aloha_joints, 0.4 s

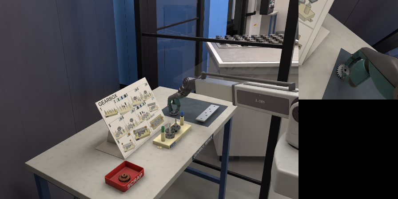R joints 29 79 274 15 -45 -25, 812 -362 32, 0 1 -100, 98 -20 0, 27, tips 15 27 121, 24 68 123, 6 69 123, -8 32 78, -18 32 70. Torso joints 711. Base. Camera 22 999 778, 53 -75 -39, -82 -57 -3
[0.502, 1.385, 0.274, 0.270, -0.780, -0.435, 0.29, 0.015, 0.027, 0.121, 0.024, 0.068, 0.123, 0.006, 0.069, 0.123, -0.008, 0.032, 0.078, -0.018, 0.032, 0.070, 0.711, 0.000, 0.000, 0.000]

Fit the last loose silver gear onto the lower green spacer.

[0.497, 1.376, 0.275, 0.252, -0.766, -0.418, 0.23, 0.015, 0.030, 0.121, 0.024, 0.064, 0.123, 0.006, 0.065, 0.123, -0.009, 0.031, 0.077, -0.018, 0.032, 0.069, 0.711, 0.000, 0.000, 0.000]
